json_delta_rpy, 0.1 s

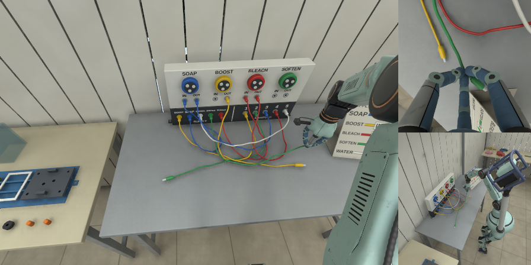R 455 -296 88, 1 -2 -100, 68 -73 2, 1, tips 0 -8 147, 9 4 148, -7 3 147. Base. Head -6 49. Camera 50 202 676, 66 -7 -75, -10 -99 0

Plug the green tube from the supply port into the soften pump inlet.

{"arm": {"position": {"x": 4.2, "y": 4.0, "z": 13.6}, "rotation": {"roll": -0.4, "pitch": -0.6, "yaw": 3.7}, "grip": 0.03}}
